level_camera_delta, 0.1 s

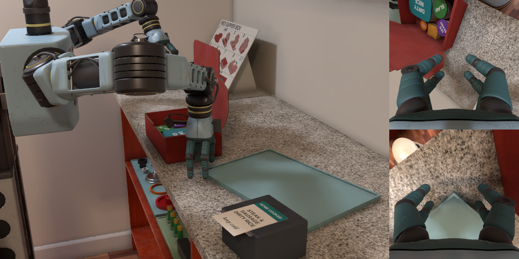R 2 483 1106, 0 100 0, 18 0 98, 84, tips 19 -50 131, 19 50 131, -19 50 131, -19 -50 131. L -102 324 1531, 31 88 -36, -57 47 67, 40, tips 19 28 131, 19 -28 131, -19 -28 131, -19 28 131. Base. Camera 1389, -1 33 94, 100 3 0

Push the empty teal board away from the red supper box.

R512512497500500500499i500500500m500501500r500500500 L500500500t500501500i500500500m500500500r500500500 B500500500
